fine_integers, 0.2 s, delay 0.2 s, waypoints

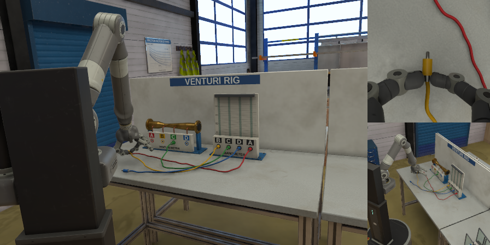R 599 -76 52, 45 5 -89, 37 -92 14, 7, tips 0 -18 158, 30 111 167, 0 12 161, -30 111 168. Base. Camera -824 -316 479, 98 -4 -20, -5 -100 -6
59950,-7555,5166,29460,6221,7113,682,0,-1832,15835,3034,11077,16736,0,1180,16072,-3034,11054,16752,0,0,0

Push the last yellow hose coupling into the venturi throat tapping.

60644,-8776,6696,28686,4793,6498,0,0,-930,15331,3034,10799,16986,0,-421,15070,-3034,10866,16930,-2,-3,0
